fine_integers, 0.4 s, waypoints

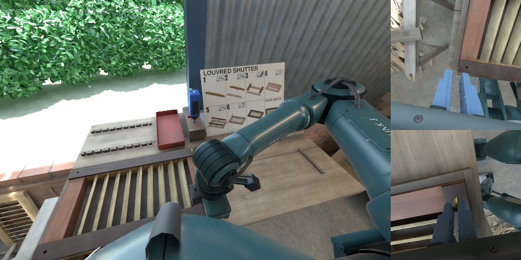R 246 -68 81, 2 -1 -100, -100 -8 -2, 8. L 259 385 205, 0 -1 -100, 0 -100 1, 13. Base. Head -9 43. Camera 111 -13 493, 72 -11 -68, -15 -99 0
24621,-6810,8145,-23090,21235,-276,801,25878,38488,20523,31327,-17,-23,1290,0,0,0,-1517,7509

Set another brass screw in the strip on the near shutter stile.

24789,-7038,7345,-23100,21214,-93,1,25913,38451,20463,31411,12,8,1290,-16,0,1,-1522,7504
